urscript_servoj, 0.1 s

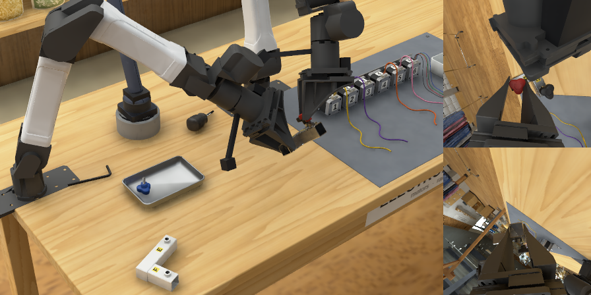R joints 60 19 108 -1 91 -59, 353 134 97, 41 70 -58, -69 -18 -70, 25. L joints 7 -17 121 45 75 68, 347 181 156, 47 -32 -82, -69 45 -57, 28. Camera 1216 -700 986, -63 49 -60, 60 80 2
servoj([1.0528, 0.3258, 1.8847, -0.0189, 1.5815, -1.0326]) # right
rq_move(171) # right
servoj([0.1213, -0.3006, 2.1046, 0.7841, 1.3069, 1.1863]) # left
rq_move(160) # left

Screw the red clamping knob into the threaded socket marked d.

rq_move(205) # right
servoj([0.2257, -0.1017, 1.8281, 1.0386, 1.4589, 0.8527]) # left
rq_move(168) # left
